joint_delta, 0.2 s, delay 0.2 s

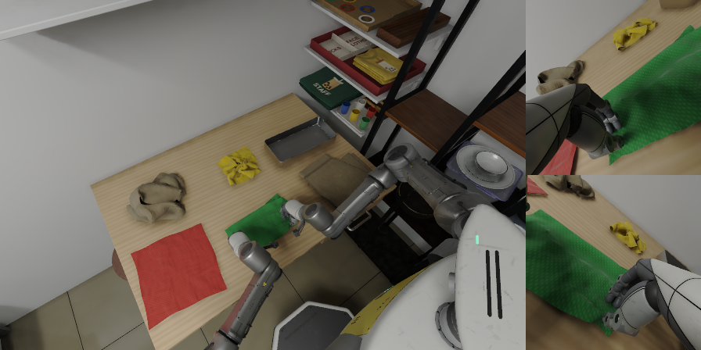R joints 51 43 -101 112 5 -71 110, 528 -114 23, 1 0 -100, 100 1 1, 16, tips 16 34 134, 25 66 136, 7 67 135, -11 67 131. L joints 21 31 -60 109 -2 -77 71, 533 111 23, 0 0 -100, -100 -1 0, 10, tips 16 -38 134, 25 -63 135, 7 -64 135, -12 -59 132. Torso joints 841. Base. Camera 194 273 1087, 45 -33 -83, -57 -82 2

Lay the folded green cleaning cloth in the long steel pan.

R503497504492506505496499t500500500i500500500m500500500r500500500 L507498504492507503496506t499503500i500496500m500498500r500492500 B500500500
